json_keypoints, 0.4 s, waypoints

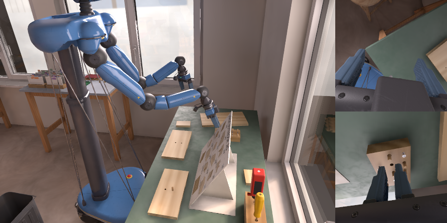R 710 -167 884, 37 -12 -92, 31 95 0, 17. L 592 261 952, 21 2 -98, 54 -84 10, 94. Base. Camera 363 -1434 1648, 4 89 -46, 100 -7 -6
{"right": {"points": [664.7, -152.2, 994.6, 703.8, -184.7, 884.4, 715.4, -149.4, 884.3]}, "left": {"points": [566.9, 258.5, 1069.7, 622.2, 213.0, 957.8, 560.9, 308.4, 946.7]}, "base": [0.0, 0.0, 0.000]}

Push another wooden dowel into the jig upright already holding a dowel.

{"right": {"points": [663.6, -152.8, 959.0, 702.7, -185.4, 848.8, 714.4, -150.1, 848.7]}, "left": {"points": [567.0, 258.5, 1069.7, 622.3, 212.9, 957.9, 561.0, 308.4, 946.8]}}
